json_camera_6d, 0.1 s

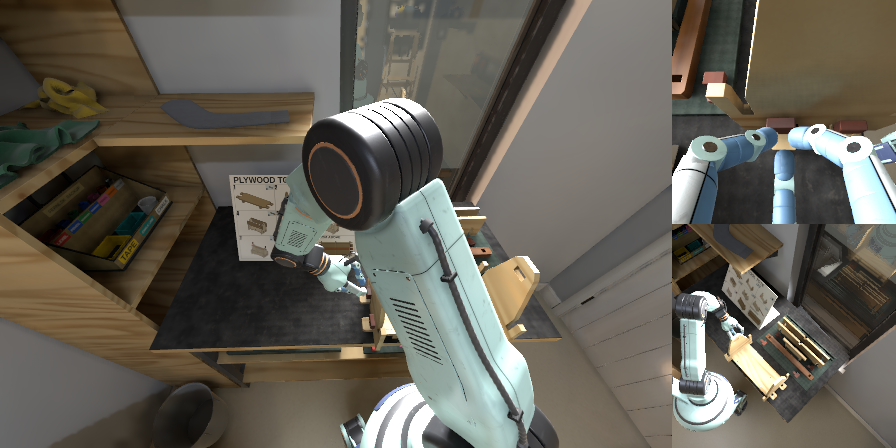R 66 179 664, 67 50 55, -34 86 -37, 12, tips 0 -15 146, 13 6 145, -11 7 145. Base. Camera 696, 0 -70 -72
{"arm": {"position": [0.066, 0.179, 0.664], "rotation": [0.660, -0.060, -0.749, -0.343, 0.863, -0.372], "gripper": 0.012, "thumb": [0.000, -0.015, 0.146], "index": [0.013, 0.006, 0.145], "middle": [-0.011, 0.007, 0.145]}, "base": [0.000, 0.000, 0.000]}

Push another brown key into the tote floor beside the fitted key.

{"arm": {"position": [0.064, 0.177, 0.662], "rotation": [0.659, -0.063, -0.750, -0.344, 0.861, -0.374], "gripper": 0.024, "thumb": [0.000, -0.019, 0.146], "index": [0.018, 0.010, 0.146], "middle": [-0.017, 0.010, 0.147]}, "base": [0.000, 0.000, 0.000]}
